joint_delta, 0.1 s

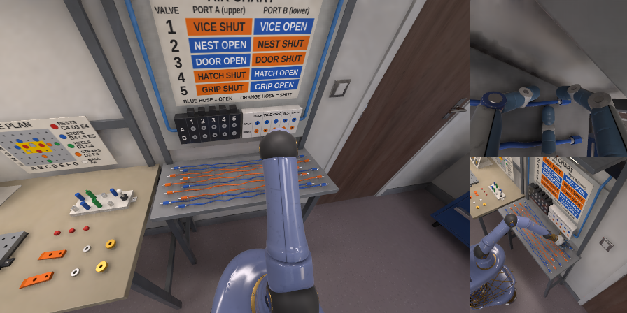R joints 3 43 -24 92 -48 -2 128, 700 -273 21, 64 -41 -64, -19 -90 39, 27, tips 0 -22 146, 18 10 145, -18 10 145. Torso joints 424. Base. Head -10 41. Camera 23 136 617, 74 -13 -66, -18 -98 0

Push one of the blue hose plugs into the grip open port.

R503498504500499503499507t500497501i504502501m497502501 B500500500
